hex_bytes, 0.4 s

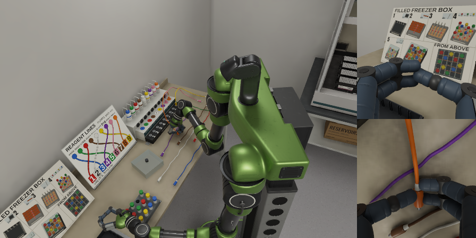R -108 1310 1318, -3 100 7, 84 -1 54, 3, tips 0 -8 124, 12 11 130, -12 13 132. L -460 1168 636, -100 2 8, 8 7 99, 0, tips 0 5 128, 12 -4 131, -12 -4 131. Base. Camera 2121, -5 67 74, 100 7 0

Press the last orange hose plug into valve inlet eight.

8167FF6D8800800800FFF800800800800800800800800800800800800800800800FFF800800800800800800800800800800800800
